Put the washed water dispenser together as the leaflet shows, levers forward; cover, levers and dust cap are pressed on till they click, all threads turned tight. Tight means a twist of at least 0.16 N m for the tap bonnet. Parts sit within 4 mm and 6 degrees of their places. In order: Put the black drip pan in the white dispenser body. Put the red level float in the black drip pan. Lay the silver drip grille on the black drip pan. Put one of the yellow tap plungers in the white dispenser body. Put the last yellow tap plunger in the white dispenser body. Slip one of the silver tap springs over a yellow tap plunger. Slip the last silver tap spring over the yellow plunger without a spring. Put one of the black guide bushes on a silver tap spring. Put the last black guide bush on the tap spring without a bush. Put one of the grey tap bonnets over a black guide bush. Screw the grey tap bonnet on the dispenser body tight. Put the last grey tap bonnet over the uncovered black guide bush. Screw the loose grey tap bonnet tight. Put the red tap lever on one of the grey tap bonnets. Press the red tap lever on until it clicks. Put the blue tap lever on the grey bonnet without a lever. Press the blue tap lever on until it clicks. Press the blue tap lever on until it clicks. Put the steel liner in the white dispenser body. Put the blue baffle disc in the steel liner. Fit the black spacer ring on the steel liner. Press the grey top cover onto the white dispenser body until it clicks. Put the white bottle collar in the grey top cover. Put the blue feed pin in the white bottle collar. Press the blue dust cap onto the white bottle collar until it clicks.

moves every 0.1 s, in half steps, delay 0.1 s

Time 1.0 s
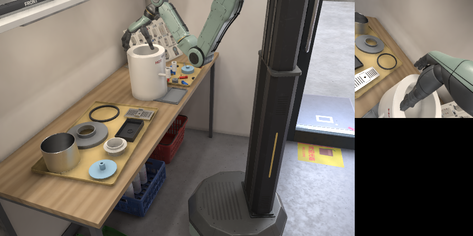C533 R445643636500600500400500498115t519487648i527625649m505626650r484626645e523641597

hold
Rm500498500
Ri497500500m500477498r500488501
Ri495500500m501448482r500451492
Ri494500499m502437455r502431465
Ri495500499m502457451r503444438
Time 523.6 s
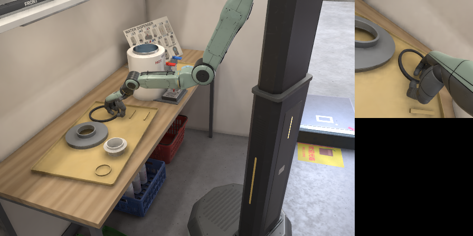C533 R413719589497600501413496550009t523536628i524576630m508553590r487548580e525644559

R498514496
hold
hold
hold
hold
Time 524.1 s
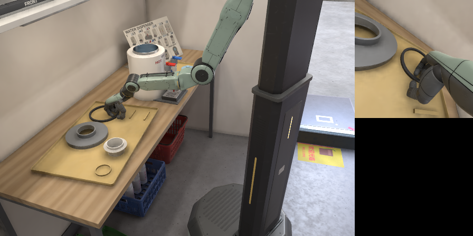C533 R412721589497600501413496550009t523536628i524576630m508553590r487548580e524644559

Rt500500501
Rt499500501
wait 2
Rt500503500i500497500
R500502502t500504500i500495500
hold
Ri501495500
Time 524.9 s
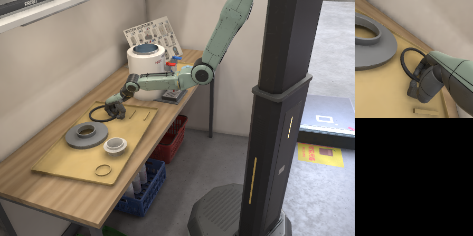C533 R412721589497600501413496550005t522539629i524573630m508553590r487548580e524644559

Ri501495500
Rt500502500
Rt500503500i500495500
Rt500504500i500495500
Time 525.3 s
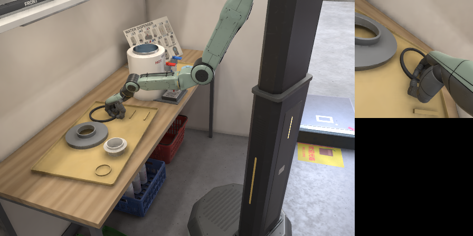C533 R412721589497600501413496550000t522541629i525567631m508553590r487548580e524644559

Rt500499500i499500500
R500504500t501504498i501496498m500500498r500500498
Rt501509495i502492495m500499496r500500496
Rt501513494i502489494
Ri502489494m500500496r500500496
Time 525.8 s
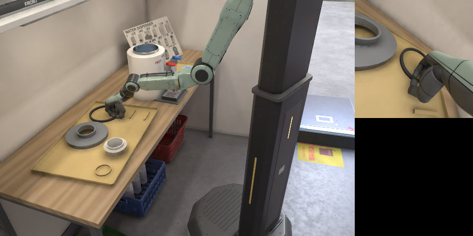C533 R412721589497600501413496550000t523542628i525566630m508552588r487548578e524644559

Ri502488494m500500496r500500497
R500494500m500500496r500500497
R500480500t502513494m500500496r500501497
R502462502
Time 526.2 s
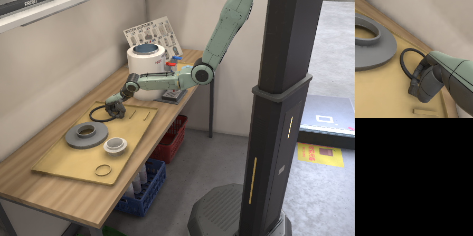C533 R412720589496600502413496550000t522543628i525566631m508552582r487549573e524644559

R506446506m500500496r500501497
R510430512
R518410518t502512494i503488492m500501497r500501497
R525398523
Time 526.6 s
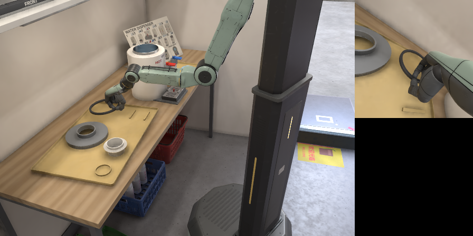C533 R414709590496600502413496550000t522543628i525566631m508552578r487550570e528645559

R529394529
R531392533m500501499r500501499
R533394533
R537398535
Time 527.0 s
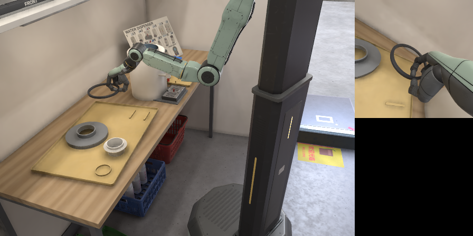C533 R421683597496600502413496550000t522543628i532565630m508554576r487551568e532647560

R539400541500502498500
R541402543t503512494i495489493
R545404547
R549410553
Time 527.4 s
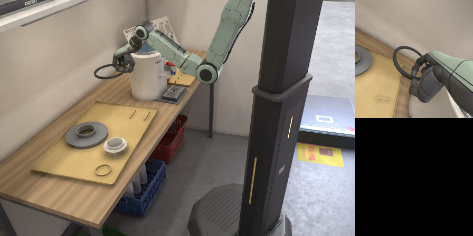C533 R429663605496600502414496551000t521544628i530565630m508554576r487551567e531646564

R554416559
R558424566
R562434572
R566448580500502498500
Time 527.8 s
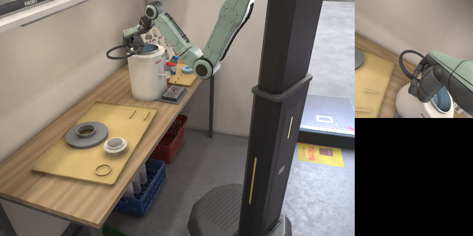C533 R443643619496600502414496551000t522543628i525566631m508554576r487551567e529644571

R568464586
R568480588
R568496584t504512494
R562512568
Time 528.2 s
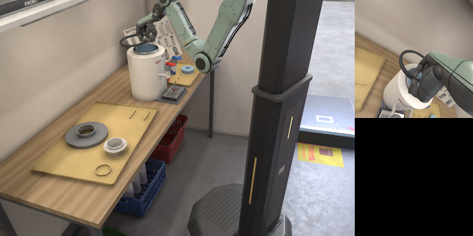C533 R458637638496600501414496551000t522543628i525566631m508554576r487551567e530642582

R551526547
R535532525
R516532508
R504524502
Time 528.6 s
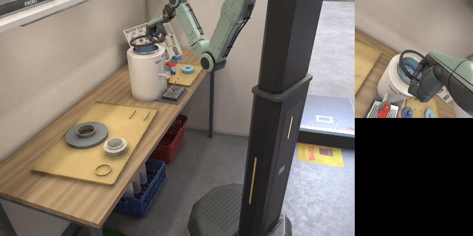C533 R468642647497600501414497551000t523543628i525566631m508554576r487551567e537643584

R500512500
hold
hold
hold
hold
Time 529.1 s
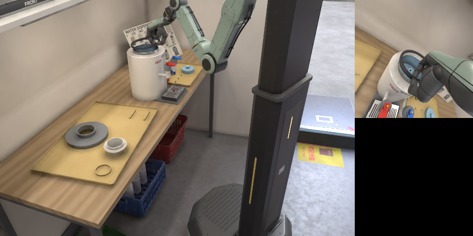C533 R468645647497600501414497551000t523543628i525566631m508554576r487551567e538644582

hold
hold
R492496504494500494500
R486492510486500490500
R482492512484502488500
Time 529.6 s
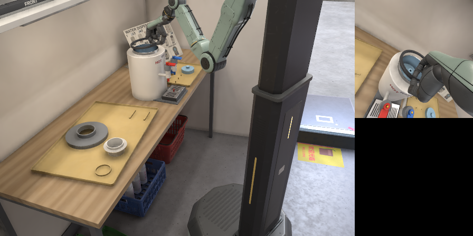C533 R467644647500600498414501551000t523543628i525566631m508554576r487551567e537643584

R484498512486502488500
R492508506492500492500
R500514500496500494500
R506510496498500496500
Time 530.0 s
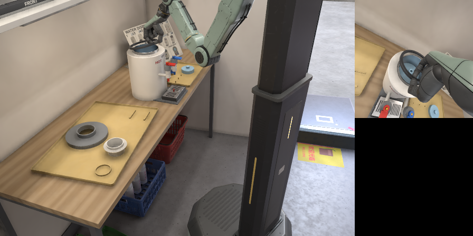C533 R465645649507599489415512552000t523543628i525566631m508554576r487551567e531638591

R510506494
R512508492502500504500
R512510494504500508500
R510512496504500508500
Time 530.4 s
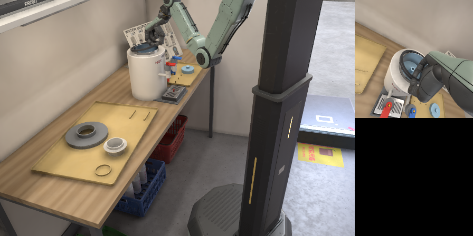C533 R467647647507599489415511552000t523543628i525566631m508554576r487551567e532639589

R506514496506500510500
R502516498506500510500
R502514498504500510500
R502512500504500508500
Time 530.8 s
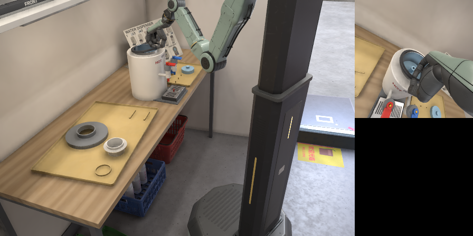C533 R468650647500600493414503552000t523543628i525566631m508554576r487551567e537643585

R502512500504500506500
hold
R500500500502500502500
R500500500
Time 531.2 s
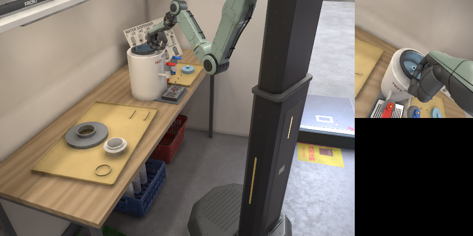C533 R468652647496600496414499552000t523543628i525566631m508554576r487551567e540644582

hold
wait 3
R504500498t501506497i501493496
R506500496t500501500i500499500
Rt500499500i500501500
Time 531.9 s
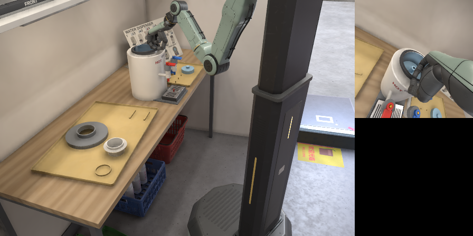C533 R468652647496600496414498552000t523543628i525566631m508554576r487551567e541645581

hold
Rt500498500i500500499
R502496498i500500499
R502482498t501495500i500504499m500500501r500500501
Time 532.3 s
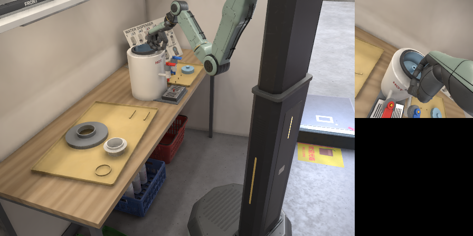C533 R468652647496600496414498552000t523542629i524568632m508554576r487551567e541645581

R502464500t500494500i499509499m500499506r500498506
R500456500i499509498m500498509r500499506
R500460500t499499500i499505499m500498509r500499507
R500476500i500500501m500500507r500499506
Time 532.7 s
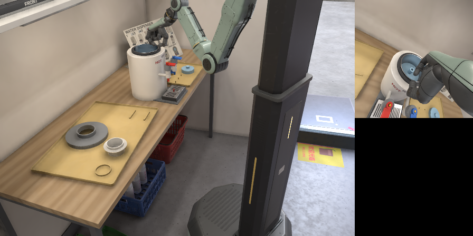C533 R469646647495600496415498552010t523536628i523577630m508553581r487550572e539643583

Ri500498501r500499505
Rm500501503r500499503
Ri500499500
hold
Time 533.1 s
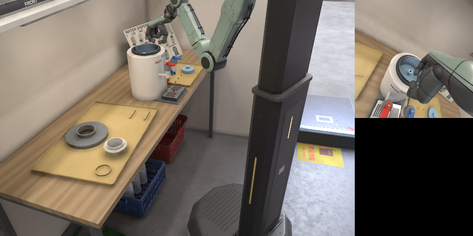C533 R469643647496600496414498552009t522536628i523577631m508553589r487548579e538643585

Rt500497505i499504507
Rt500484516i497519517
Rt501469520i496537518
Rt499463513i498536509
Rt498469503i500525499
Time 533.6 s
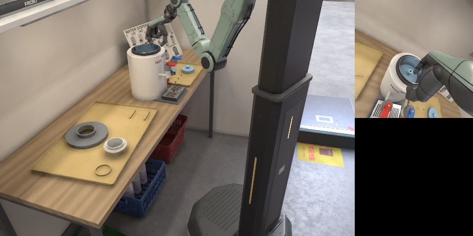C533 R469643647496600496414498552038t523519645i520600650m508553590r487548579e538643585

Rt497483498
Rt498492498
hold
R498500496t500502501i500498501
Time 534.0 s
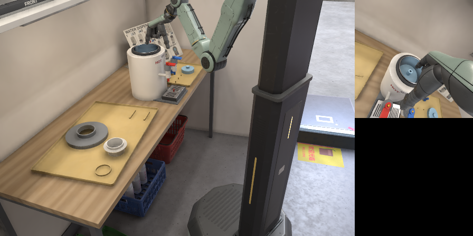C533 R469643647496600496414498552080t520488648i520623649m508553590r487548579e538643585

R485496476t500505501i500495501
R471494451t500505501
R454498425t500504501
R440506410
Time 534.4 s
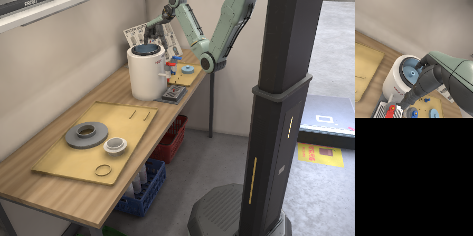C533 R465642641495600496414498552075t519491648i520618650m508553590r487548579e537643583

R431516408500500498500t500501500
R428526412
R426536416500498500500
R426542418502498500500t500504501i500494501m500500499
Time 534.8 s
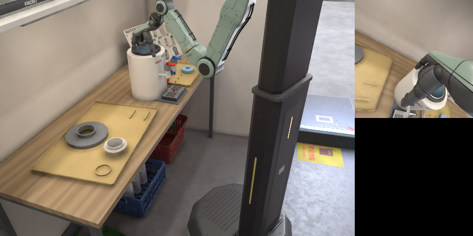C533 R450645621497600496415499552072t520494649i520618650m508553590r487548579e533645573

R424544420t500501500i499500500m499500500
R424546420t500504501i500497501
R424548422500500500500t500509501i500492501m500500497r500500497
R424550424t500515502i501485502m500500496r500500496
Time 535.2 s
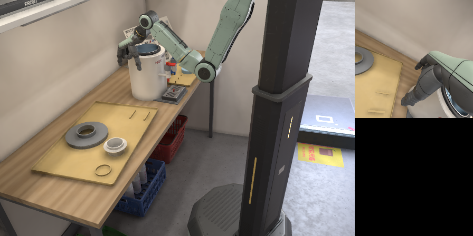C533 R434655603498600497414499551069t520496649i519616651m508553589r487548579e529645565

R424548424502498500500t500514501i501487501m500500496
R424548422t500490498i500511498m500500503r500500503
R424548420
R426548420500500502500
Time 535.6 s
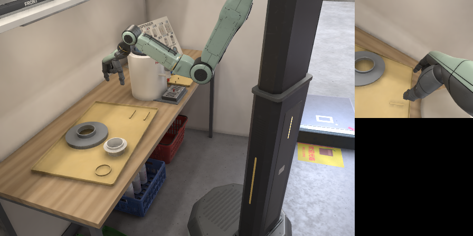C533 R416666586500600498414500551052t520508651i520605652m508553586r487548577e522643559

R428544418m500500501
R430544416502500500500
R430548416
R434550420
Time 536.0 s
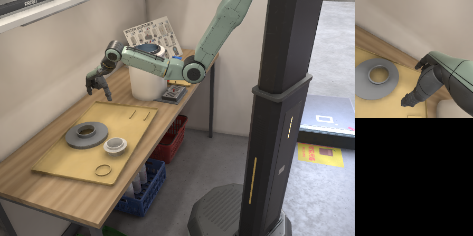C533 R400677567500600499414501551071t520495649i520617650m508553589r487548580e512638553

R444558429
R454564441
R469564461
R483562480500498502500
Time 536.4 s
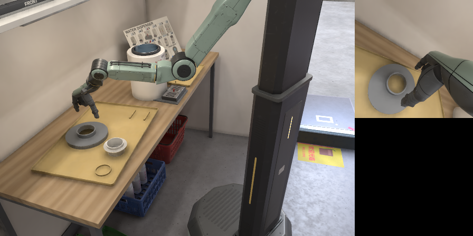C533 R387690551501600500414501551071t520495649i520617650m508553589r487548580e501631546

R494552492
R498538500
R498520504
R500508504
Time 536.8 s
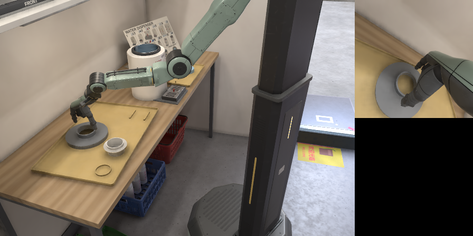C533 R385701548501600500413500550071t520495649i520617650m508553590r487548580e498628545

hold
hold
hold
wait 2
R500512500500502500500
